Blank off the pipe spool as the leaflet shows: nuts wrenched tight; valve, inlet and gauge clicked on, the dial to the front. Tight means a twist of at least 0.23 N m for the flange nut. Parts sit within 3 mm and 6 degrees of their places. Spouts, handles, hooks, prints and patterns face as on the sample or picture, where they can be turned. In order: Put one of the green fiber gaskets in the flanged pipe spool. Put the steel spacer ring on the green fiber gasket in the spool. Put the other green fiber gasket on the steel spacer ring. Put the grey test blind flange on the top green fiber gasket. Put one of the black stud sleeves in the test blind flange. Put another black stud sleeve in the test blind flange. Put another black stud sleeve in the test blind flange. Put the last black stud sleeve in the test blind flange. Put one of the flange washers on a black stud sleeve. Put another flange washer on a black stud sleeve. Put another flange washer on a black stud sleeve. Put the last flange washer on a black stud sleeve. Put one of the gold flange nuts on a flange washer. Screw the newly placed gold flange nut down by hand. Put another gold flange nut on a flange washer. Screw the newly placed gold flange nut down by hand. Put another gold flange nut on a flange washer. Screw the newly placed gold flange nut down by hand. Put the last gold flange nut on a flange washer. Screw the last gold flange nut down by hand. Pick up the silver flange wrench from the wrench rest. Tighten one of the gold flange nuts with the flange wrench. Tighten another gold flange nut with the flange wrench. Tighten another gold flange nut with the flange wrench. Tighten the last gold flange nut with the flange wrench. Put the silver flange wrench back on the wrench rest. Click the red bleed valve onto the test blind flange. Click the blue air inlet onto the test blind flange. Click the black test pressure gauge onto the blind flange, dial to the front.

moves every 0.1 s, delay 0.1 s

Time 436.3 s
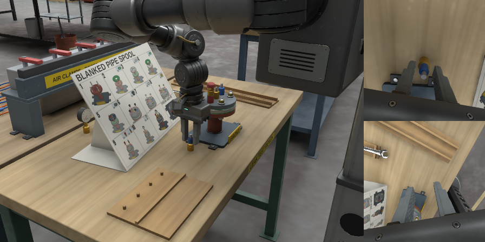C525 R560560577500600500600500507032e617474594 L508630486500600500421500562031e463532457

L500500500500500500469
L500500500
hold
hold
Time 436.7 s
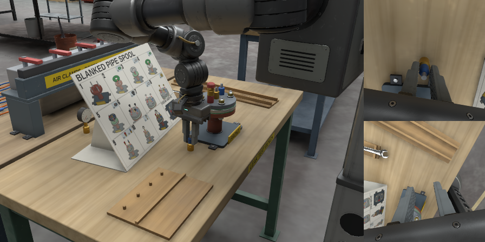C525 R560560577500600500600500507032e617474594 L508630486500600500421500562015e463532457

hold
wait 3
L500488500
L500475500
L500461500e498465503
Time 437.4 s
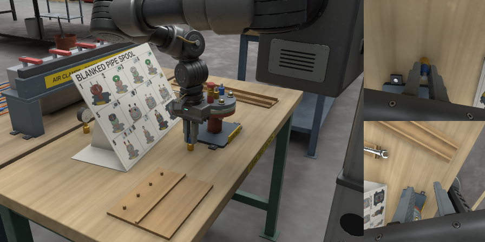C525 R560560577500600500600500507032e617474594 L508628486500600500421500562015e463531457

L501452500
L501445500
L500444500e504440500
L500444500e505437496
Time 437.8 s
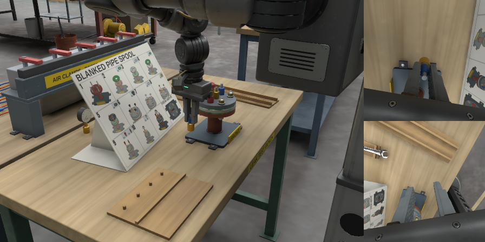C525 R560560577500600500600500507032e616474594 L508609486500600500421500562015e461515457

L500445500e505444491
L501455499e503460489
L500467500e503471491
L500483500
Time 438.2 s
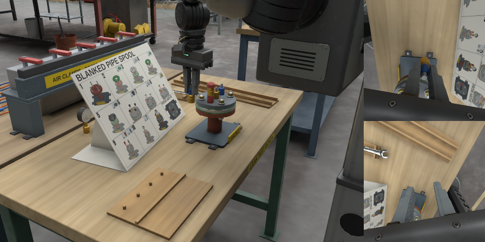C525 R560560577500600500600500507032e616473594 L509588486500600500421500562015e463492454

hold
L500500500
hold
hold
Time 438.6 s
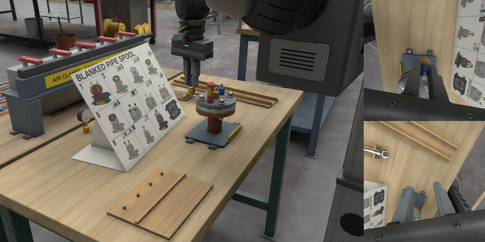C525 R560560577500600500600500507032e616474594 L509583486500600500421500562015e464489453

B502500495
B509500481
B518499462
R500502503 B526499446
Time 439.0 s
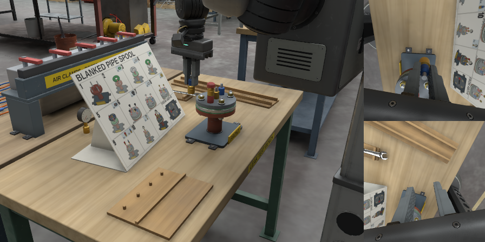C525 R563559579500600500600500504032e618473595 L508583489500600501423500564015e463489456

L499501505499501500500 B528498441
B526499446
B519499460
B509500480
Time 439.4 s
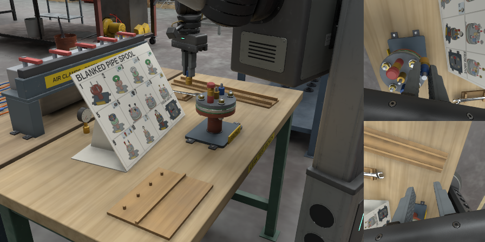C525 R575561592500600499599500488032e633474597 L507584512500600499435501576015e458489484

hold
R499497495
L499499497
hold
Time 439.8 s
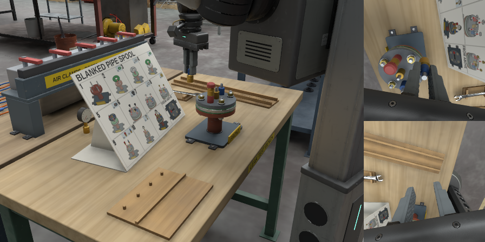C525 R578559591500600500599500485032e637474596 L508583512500600500437500578015e457489491

hold
hold
hold
hold
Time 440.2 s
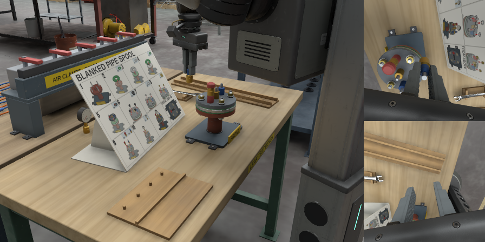C525 R577560592500600499599500486032e636474596 L508584513500600500437500577015e457489490

L500500499
hold
L503498502
L509494504
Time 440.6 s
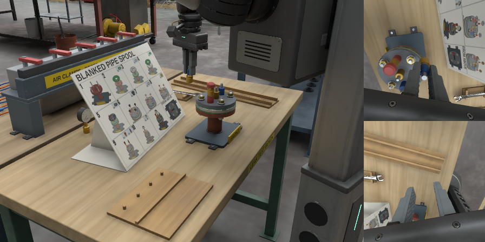C525 R577560592500600500599500486032e636474596 L508584513500600500437500577015e457489490

L521492507
L538495513
L550500518
L553503520
